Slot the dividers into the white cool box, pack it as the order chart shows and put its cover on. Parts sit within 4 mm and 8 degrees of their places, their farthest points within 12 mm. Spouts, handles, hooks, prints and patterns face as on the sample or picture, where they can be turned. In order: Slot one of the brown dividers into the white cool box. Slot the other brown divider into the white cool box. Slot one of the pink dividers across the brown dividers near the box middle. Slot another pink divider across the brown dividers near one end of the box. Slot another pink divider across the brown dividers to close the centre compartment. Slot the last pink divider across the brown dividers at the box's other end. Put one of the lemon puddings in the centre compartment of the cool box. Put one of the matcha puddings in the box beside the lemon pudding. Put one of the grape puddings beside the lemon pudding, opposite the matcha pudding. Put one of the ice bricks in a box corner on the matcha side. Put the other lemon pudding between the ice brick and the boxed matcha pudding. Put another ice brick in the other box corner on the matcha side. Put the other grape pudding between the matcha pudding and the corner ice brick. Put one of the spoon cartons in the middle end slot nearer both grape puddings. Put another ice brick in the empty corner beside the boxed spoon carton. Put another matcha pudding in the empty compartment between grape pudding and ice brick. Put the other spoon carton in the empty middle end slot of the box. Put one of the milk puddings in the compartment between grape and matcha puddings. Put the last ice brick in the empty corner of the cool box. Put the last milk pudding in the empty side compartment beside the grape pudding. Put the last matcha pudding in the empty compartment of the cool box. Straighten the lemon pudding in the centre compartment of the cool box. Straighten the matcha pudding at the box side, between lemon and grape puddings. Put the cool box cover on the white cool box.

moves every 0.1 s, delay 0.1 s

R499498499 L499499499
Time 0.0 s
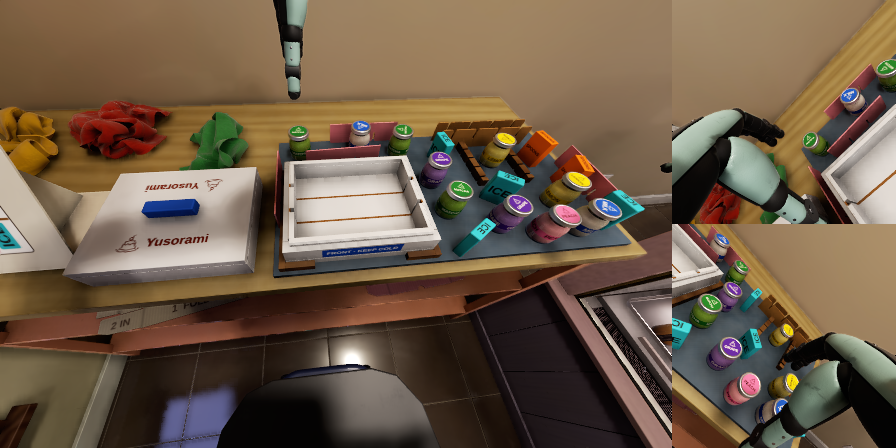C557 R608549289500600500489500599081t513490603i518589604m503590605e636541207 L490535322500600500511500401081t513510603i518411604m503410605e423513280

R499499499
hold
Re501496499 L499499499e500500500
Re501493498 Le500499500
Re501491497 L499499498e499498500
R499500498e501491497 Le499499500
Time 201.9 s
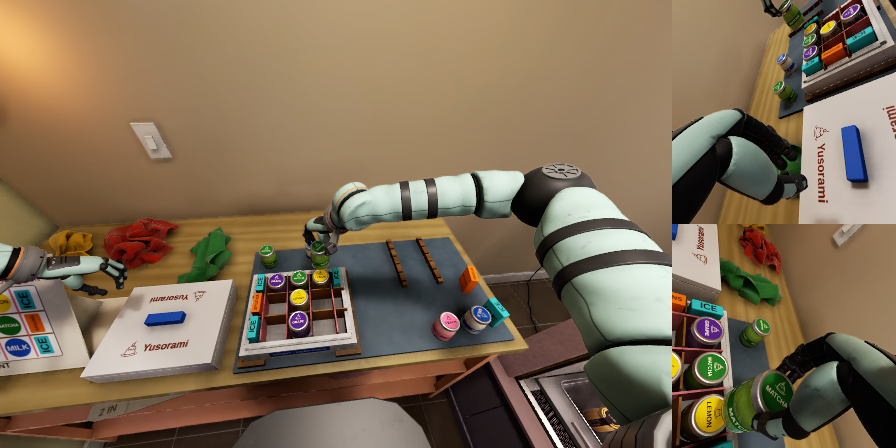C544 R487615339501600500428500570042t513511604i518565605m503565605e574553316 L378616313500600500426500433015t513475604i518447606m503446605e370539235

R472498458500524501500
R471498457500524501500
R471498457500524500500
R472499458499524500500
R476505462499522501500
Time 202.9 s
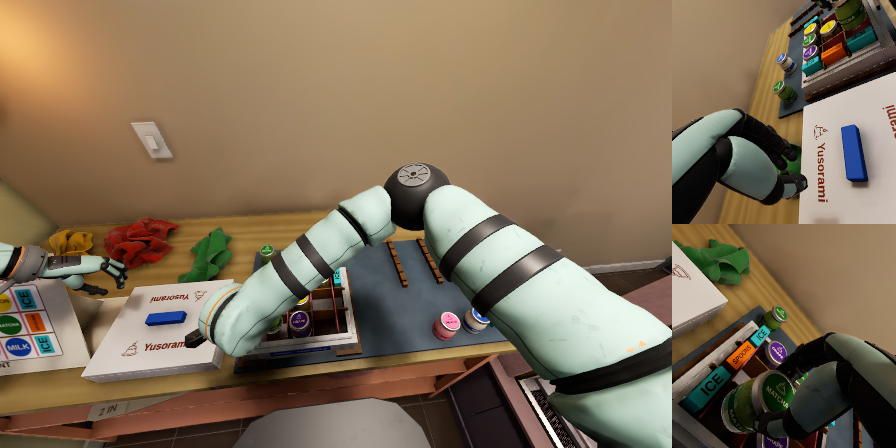C544 R464624305500600500488500599042t512511604i518565605m503566605e530551311 L379616313500600500426500433015t513475604i518447606m503446605e370539236

hold
Rt502523496m501491498
hold
R501499499
R501502499
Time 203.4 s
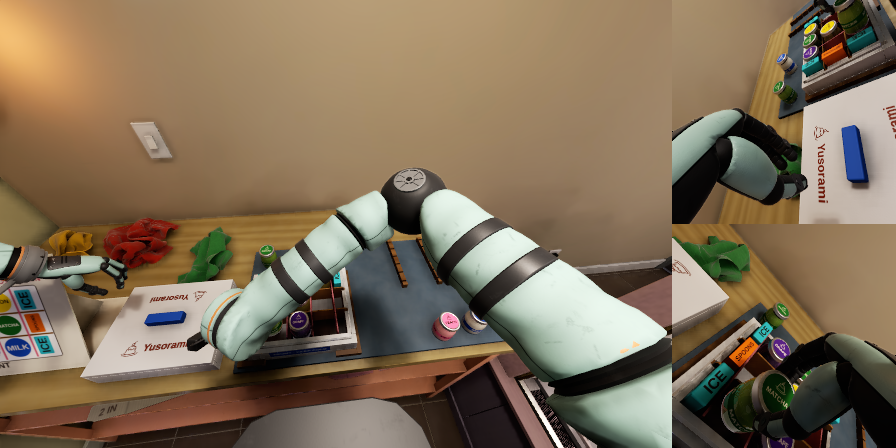C544 R464625305500600500489500599042t512511604i518565605m504566605e529552311 L379616313500600500426500433015t513475604i518447606m503446605e370539236

R501506499
R502508499
R502510499
R501513499
R501515499t503523495i499486497
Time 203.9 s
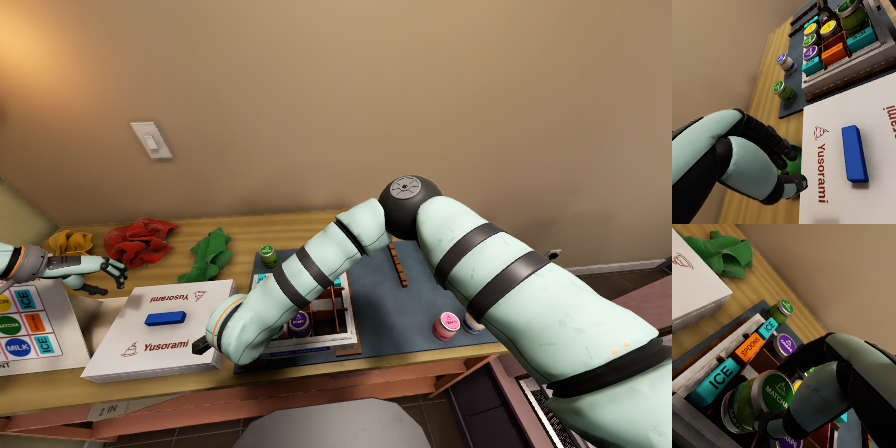C544 R464630305500600500489500599042t512511605i518565605m504565605e529556310 L379616313500600500426500433015t513475604i518447606m503446605e370539236

R501515499
R501514499
R501511499
R502508499
R502505499
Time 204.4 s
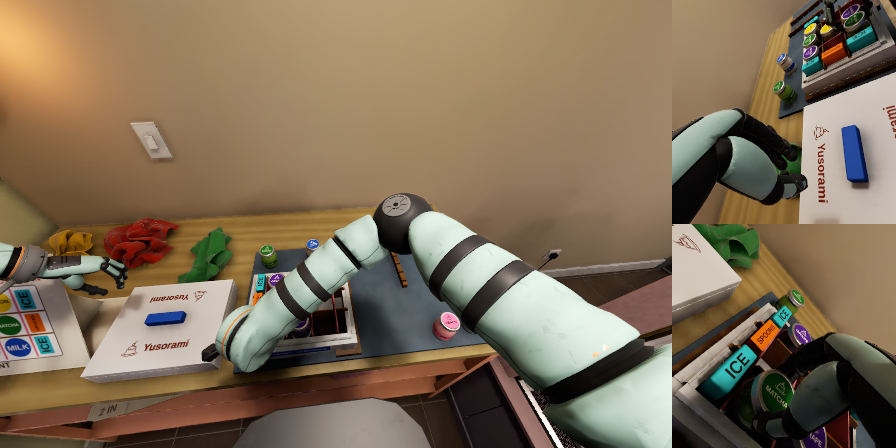C544 R464639305500600500489500599042t513511604i518565605m504565605e528562309 L379616313500600500426500433015t513475604i518447606m503446605e370539236

R501502499
R501500499
R501499499
hold
hold
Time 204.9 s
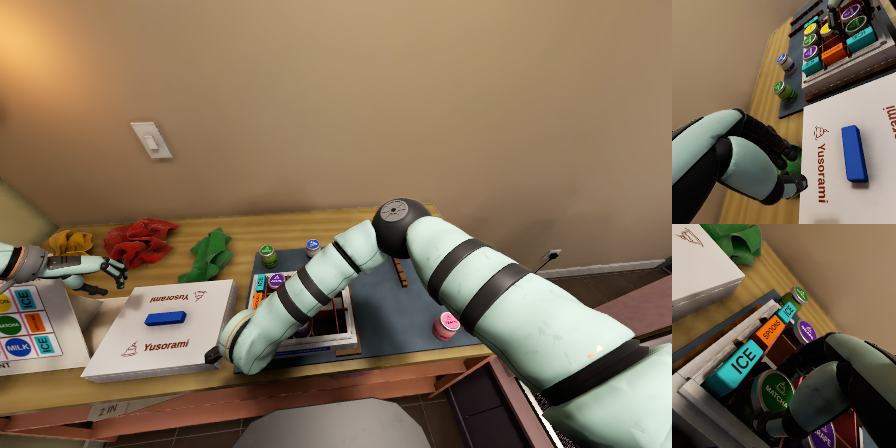C544 R464641305500600500489500599043t513510604i518565605m504565605e528564309 L379616313500600500426500433015t513475604i518447606m503446605e370539236

Rt501512499i499493499m500496499
Rt500499500i500499500m500499500
Ri500501500m500501500
Rt500499500i500502500m500502500
R501497499t500499500i500502500m500503500
R501495499t500498500i500503500m500503500
R502489499t500495500i500507500m500507500
R504482500500499500500t500496500i500506500
R515477503500496499500t499498500
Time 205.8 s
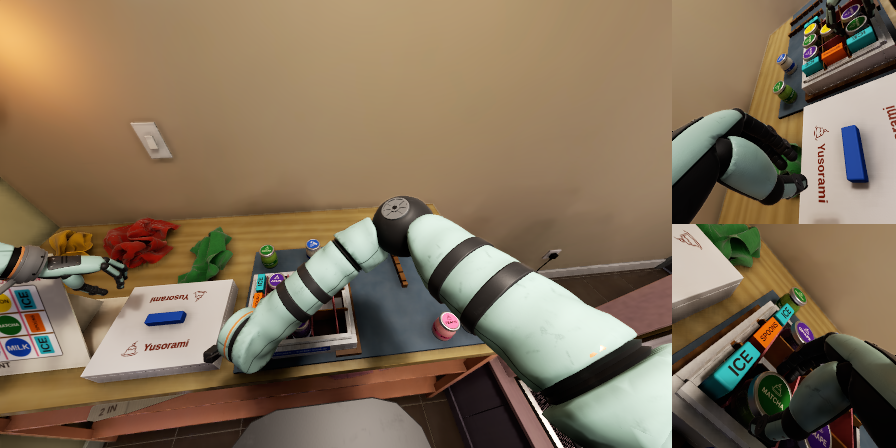C544 R464639305500600500489500599051t513506605i518570605m504570606e528563310 L379616313500600500426500433015t513475604i518447606m503446605e370539236

R529476507500492499500
R541484510500489500500
R548494512500488500500
R551498513500488500500
R551499513500487500500
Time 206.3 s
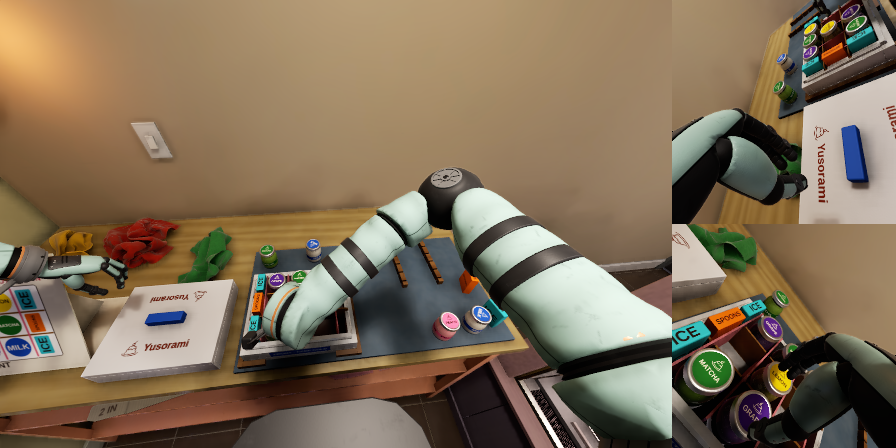C544 R480630310500600501473499596057t513504605i518574605m504574606e548555316 L379616313500600500426500433015t513475604i518447606m503446605e370539236

R551499513500487499500
R550498513500487499500
R550499513500487500500
R551499513500487500500e560487478
R552499513499487499500e553481474
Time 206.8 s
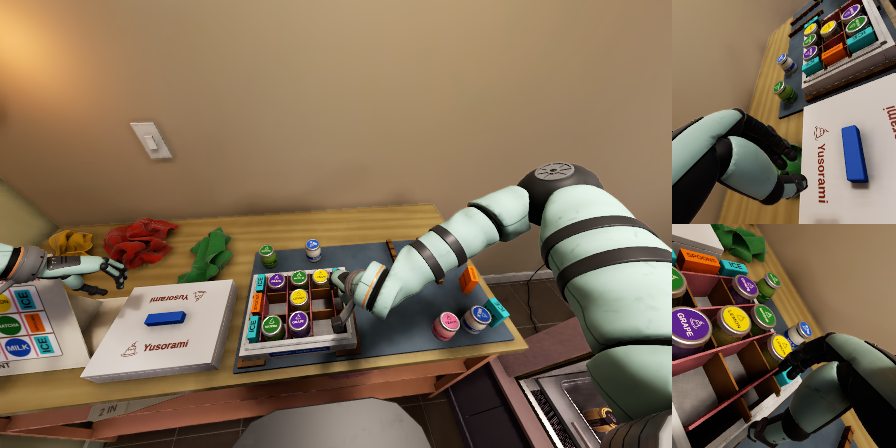C544 R508630318500600501450499587057t513504605i518574605m504574606e584552313 L378616313500600500426500433015t513475604i518447606m503446605e370539236

R551498513499487499500e549481470
R550498514500487500500e542481468
R550499514500487500500
R550499513500487500500
R550499512499487500500
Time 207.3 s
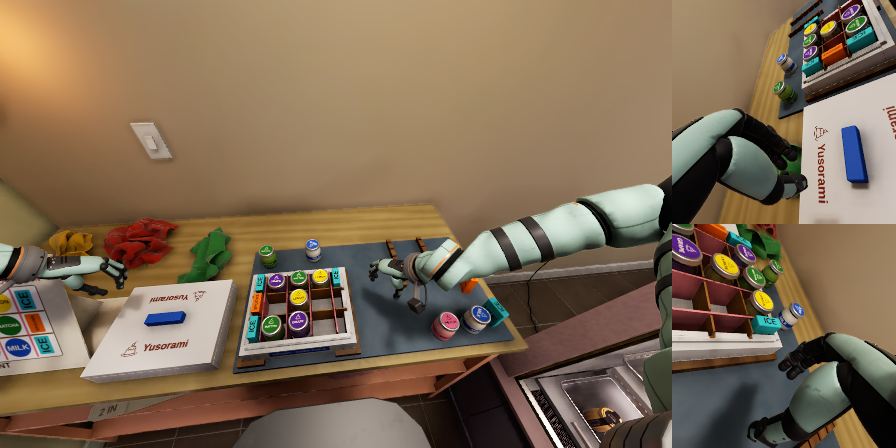C544 R535630326500600501430500571057t513504605i518574605m504574606e610542297 L378616313500600500426500433015t513475604i518447606m503446605e369539236

R549499513499487500500
R546498514501488500500
R535497511501491500500e493482499
R523498506499494499500e498493499
R518500502499495498500
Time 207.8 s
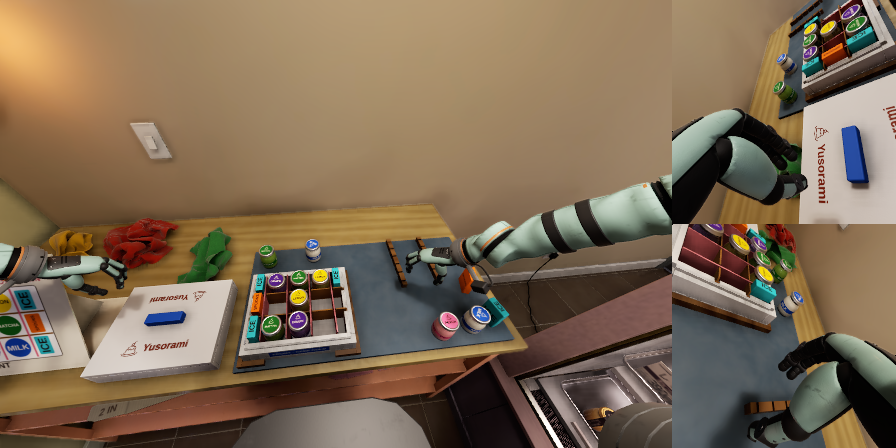C544 R560630333499600501416498554057t513504605i518574605m504574606e613529290 L378616313500600500426500433015t513475604i518447606m503446605e369539236

R517499503500495499500
R516499503500496500500
R518499504500495500500
R529499508500492500500e509509493
R542498512501489500500e514516490
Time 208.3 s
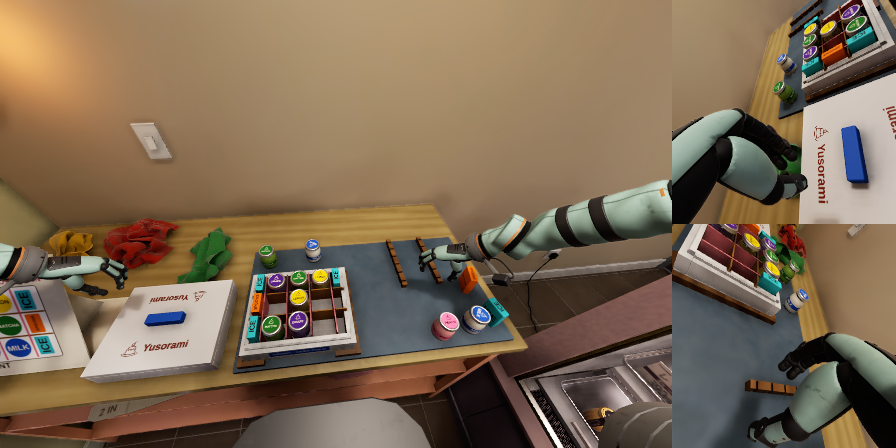C544 R570630336500600500411500546057t513504605i518574605m504574606e614529288 L378616313500600500426500433015t513475604i518447606m503446605e369539236

R550499513500487499500e514519490
R551499513500487499500e511523495
R548500512500488500500e506523500
R541500510500490500500e501520506
R527504507500493499500
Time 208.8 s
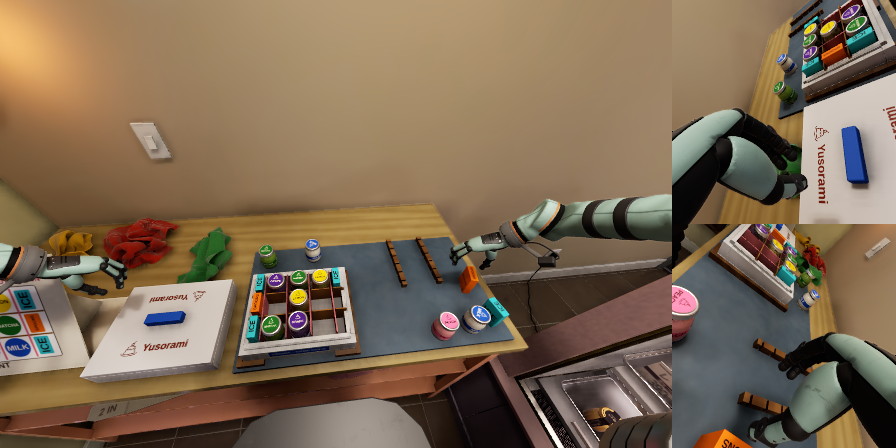C544 R597630344500600500403500522057t513504605i518574605m504574606e620542285 L378615313500600500426500433015t513475604i518447606m503446605e369539236

R515507503500496499500
R506506501
R502501500
hold
hold
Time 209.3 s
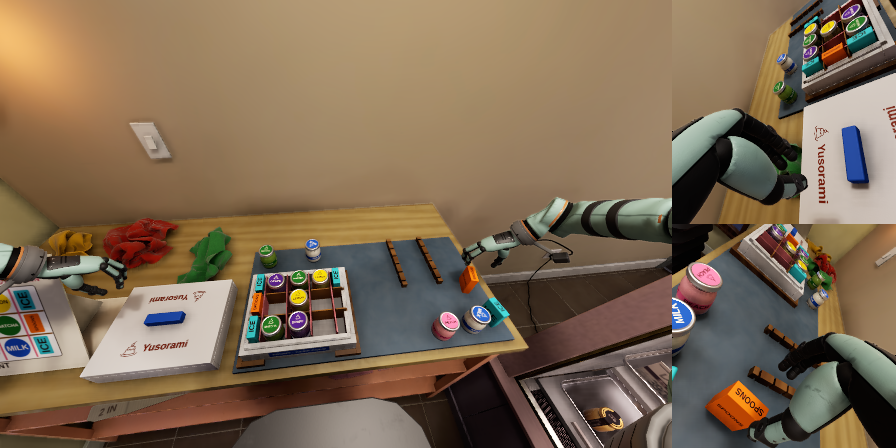C544 R604633345501600500401501517057t513504605i518574605m504574606e619545287 L378615313500600500426500433015t513475604i518447606m503446605e369539236

hold
hold
R499499499
hold
R499499499
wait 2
R500500499t500503500i500498500m500498500
R500502499t500508500i500492500m500492500
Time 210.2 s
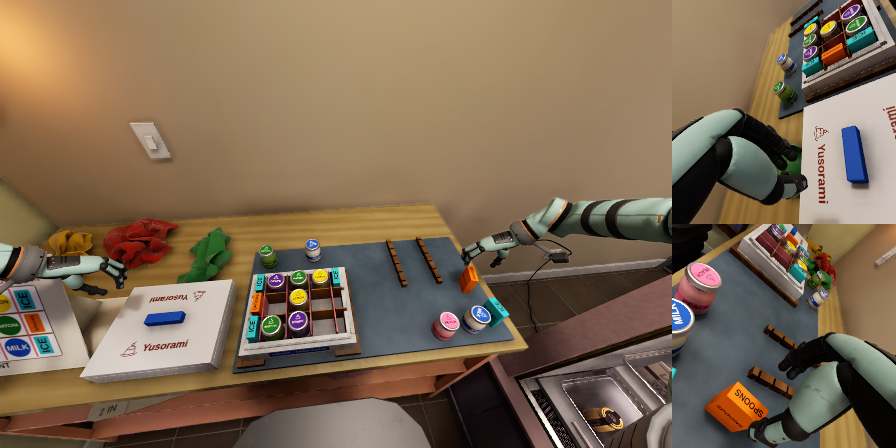C544 R603633346501600500402501517057t513504605i518574605m504574606e619545287 L378615313500600500426500433015t513475604i518447606m503446605e369539236

R500503499t500503500i500496500m500495500
R501503498t500507500i500496500m500498500
R501503498t500501500i500498500m500498500
R500504499t500504500i500495500m500495500
R500511498500500501500t500504500i500495500
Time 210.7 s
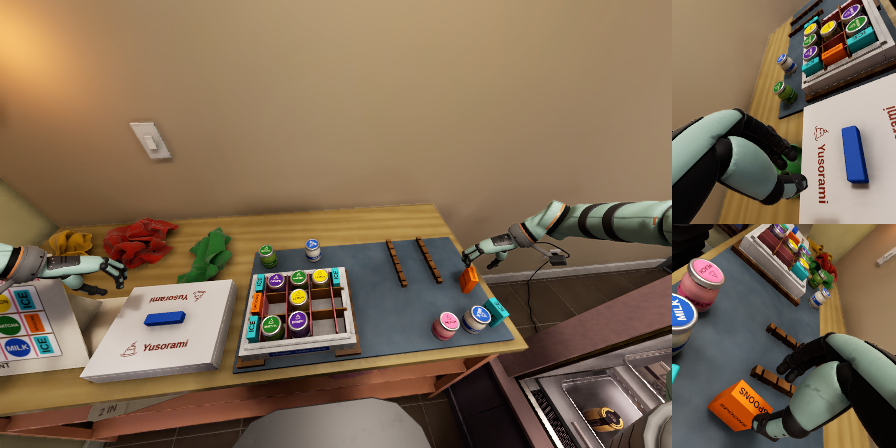C544 R603635345501600500401501517045t513511605i518568605m504569606e619547288 L378615313500600500426500433015t513475604i518447606m503446605e369539236

R501518497m500496500
R500519498t500503500i500497500
R500515499t501512498i500492499m500495499
R500510499t500502500i500498500m500498500
R500507499t500499500i500502500m499500500
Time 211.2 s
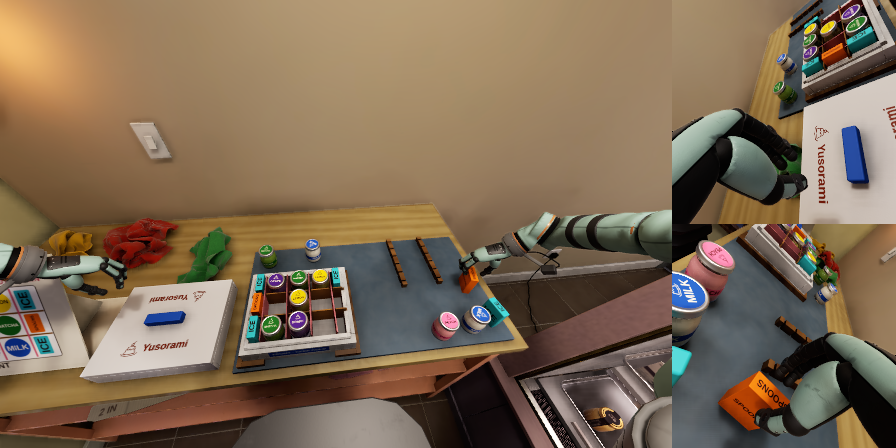C544 R603644345500600500401500517033t513517604i518561605m504563605e618553290 L378615313500600500426500433015t513475604i518447606m503446605e369539236

R500503499m500502500
hold
hold
hold
Rt500505500i500495500m500495500
hold
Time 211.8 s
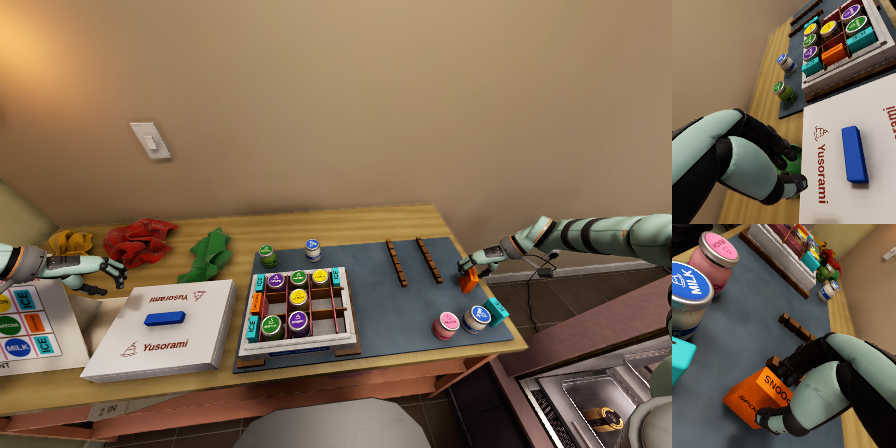C544 R603646345500600500401500517034t513516604i518563605m504563605e618555290 L378615313500600500426500433015t513475604i518447606m503446605e369539236

Rt500505500i500495500m500495500
Rt500504500i500495500m500495500
Rt500504500i500495500m500495500
Rt500504500i500495500m500495500
Rt500504500i500495500m500495500
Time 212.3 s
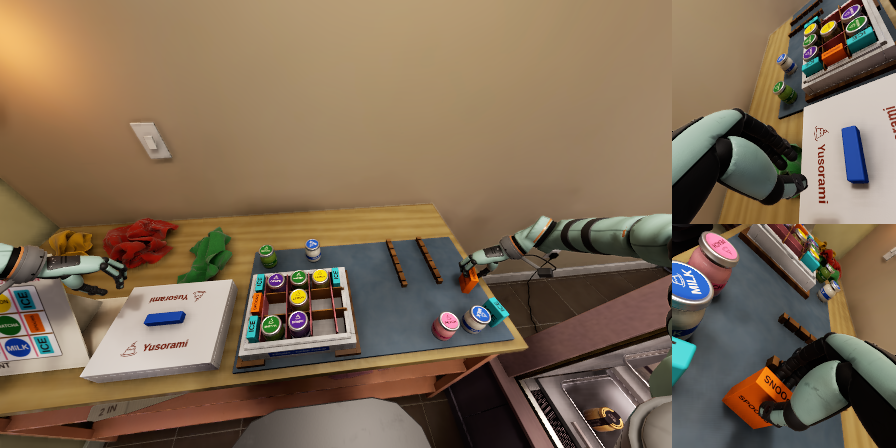C544 R603646345500600500401500517019t513523604i518555605m504555605e618555290 L378615313500600500426500433015t513475604i518447606m503446605e369539236

Rt500499500i500498500m500499500
Rt500504499i500498499m500499499
Rt500509497i500496498m500499498
R500494499t501511497i500495498m500498499
R500486499i500494498m500497499
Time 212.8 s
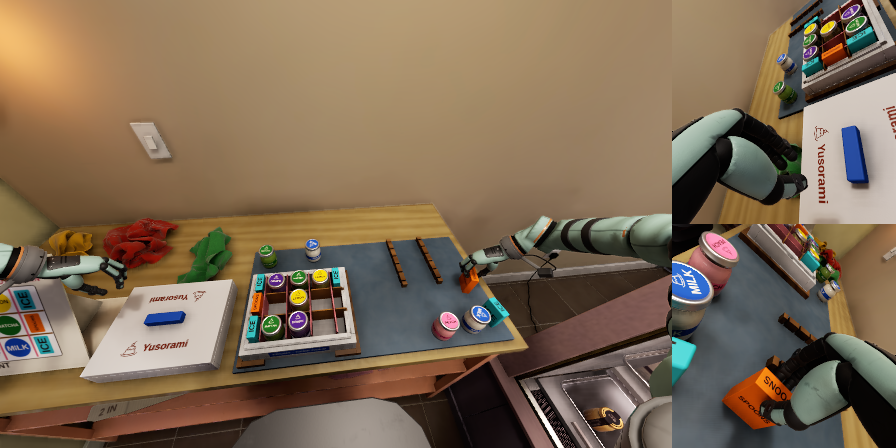C544 R603646345500600500401500517017t513524604i518553605m504553605e618555290 L378615313500600500426500433015t513475604i518447606m503446605e369539236

R500475499
R500464498m500496499
R495456497500495499500
R486452496500487497500
R478457495500479495500
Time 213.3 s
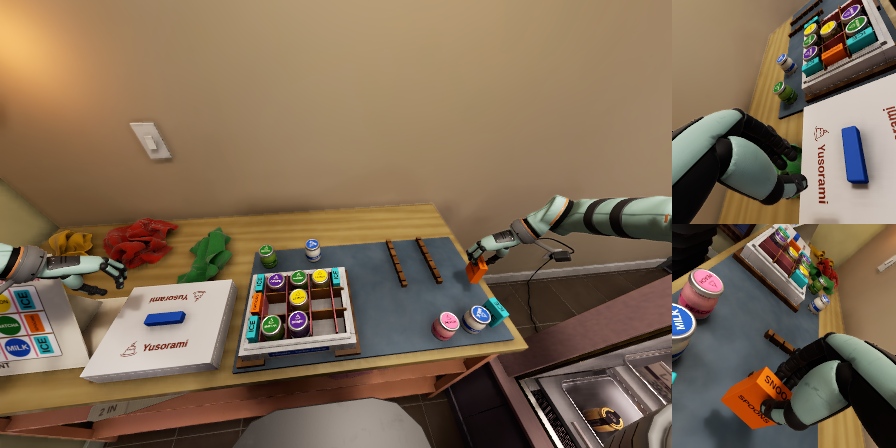C544 R602629345501600500401501512016t513524604i518553605m504553605e620544286 L378615313500600500426500433015t513475604i518447606m503446605e369539236

R470468494500471494500
R466479493500467493500
R465487493500466494500
R465492492501466495500
R466495491502466496500
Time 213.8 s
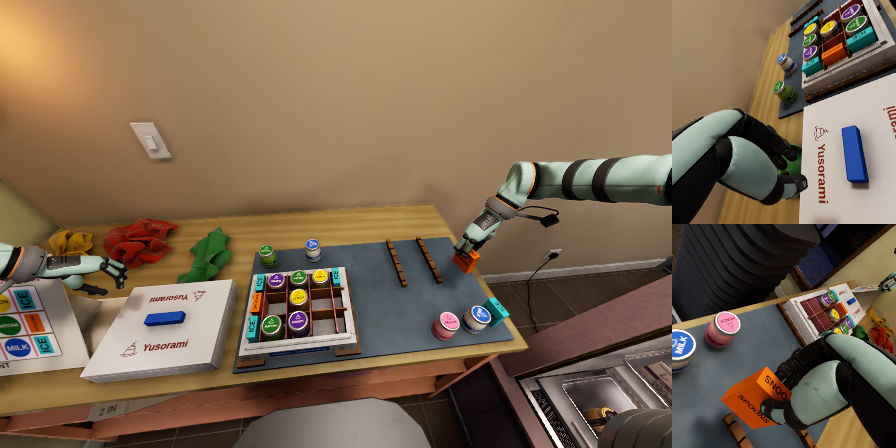C544 R585616341511599506411513456016t513524604i518553605m504553605e614534289 L378615313500600500426500433015t513475604i518447606m503446605e369539236

R466497491502467497500
R466498491502467498500
R467499492502466498500
R467499492502466499500
R467499492501467500500
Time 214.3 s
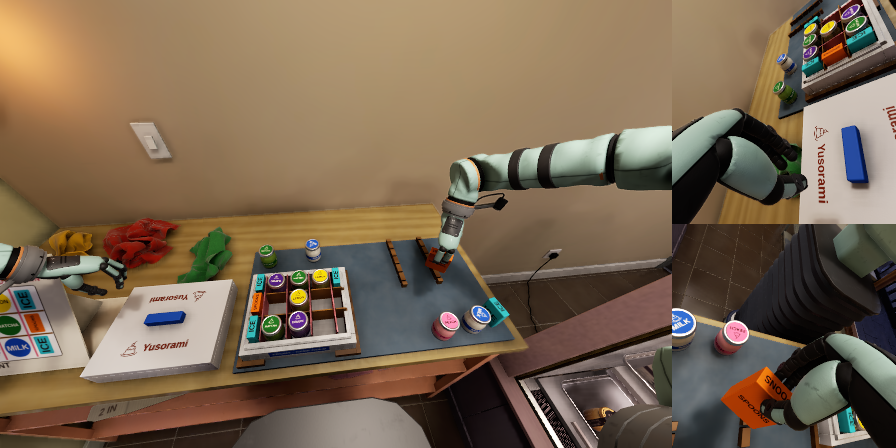C544 R566615337509598517456520412016t513524604i518553605m504553605e603530299 L378615313500600500426500433015t513475604i518447606m503446605e369539236

R468498493501467500500
R468498492500467500500
R468499492500467500500e467493514
R468499493499467500500
R468499493499467500500
